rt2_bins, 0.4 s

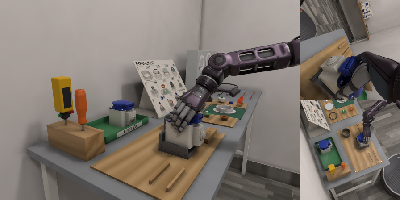R 319 -407 86, 40 -12 -91, 28 96 -1, 81, tips 13 -10 103, 17 87 105, 3 80 105, -10 80 102, -24 81 90. Base. Camera 268 138 283, 28 -93 -23, -96 -29 0

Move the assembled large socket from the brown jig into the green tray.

0 139 125 160 128 128 128 47 128 128 128 128 129 128 128 128 128 128 128 128 128 128 128 128 128 128
